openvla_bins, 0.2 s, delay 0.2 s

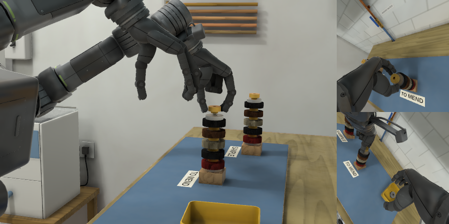R -6 -36 833, -1 98 17, 99 -1 14, 67, tips 15 5 124, 21 87 125, 4 88 125, -12 88 122, -27 90 109. L 107 -13 1040, -1 98 17, -93 5 -36, 34, tips 15 -22 124, 23 -71 126, 6 -71 126, -10 -40 65, -22 -40 58. Camera 1233, 1 -98 -18

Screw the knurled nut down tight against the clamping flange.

128 128 127 128 128 128 177 128 128 128 128 128 128 128 128 128 128 128 128 128 128 128 127 128 127 128 75 118 91 128 128 128 128 128 128 128 128 128 128 128 128 128 128 128
